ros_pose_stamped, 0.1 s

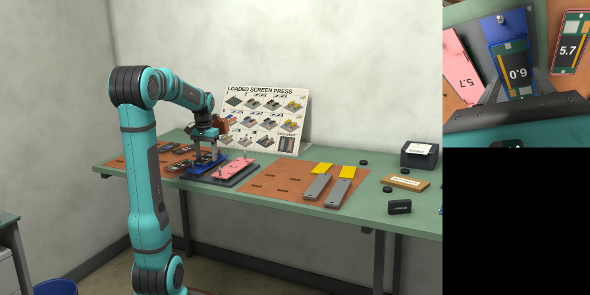R 587 -39 59, 0 0 -100, 33 94 0, 67. Base. Camera -1101 -532 683, 92 23 -32, 22 -97 -7
pose: {position: {x: 0.5872, y: -0.0390, z: 0.0592}, orientation: {x: 0.166, y: 0.986, z: -0.001, w: 0.000}}
gripper: {position: 0.0669}
base: {forward: 0.0000, left: 0.0000, turn_left: 0.000}

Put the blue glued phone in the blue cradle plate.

pose: {position: {x: 0.5871, y: -0.0393, z: 0.0489}, orientation: {x: 0.166, y: 0.986, z: -0.001, w: 0.000}}
gripper: {position: 0.0621}
base: {forward: -0.0001, left: 0.0000, turn_left: 0.000}
